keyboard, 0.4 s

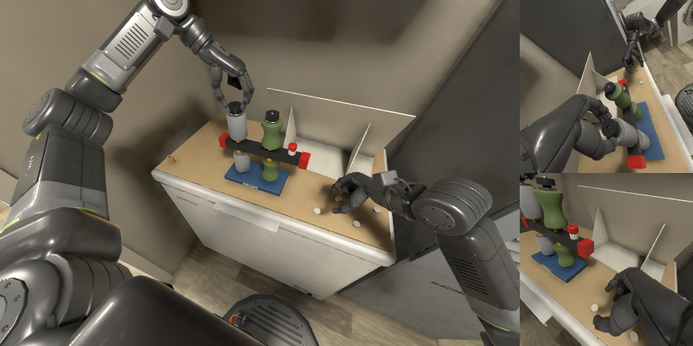R 197 401 268, -50 87 8, 15 0 99, 32, tips 16 15 124, 15 79 125, 6 43 74, -10 40 66, -22 39 59. L -77 216 462, -1 100 0, -100 -1 4, 34, tips 15 -24 124, 24 -73 125, 7 -72 126, -10 -43 56, -22 -42 50. Base. Head 23 44. Camera 1359, -2 73 68, 100 2 0

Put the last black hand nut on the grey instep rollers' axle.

L> d1 s1 q44 z3 thumb -1 1 0 index -1 0 0 middle 0 -1 -1
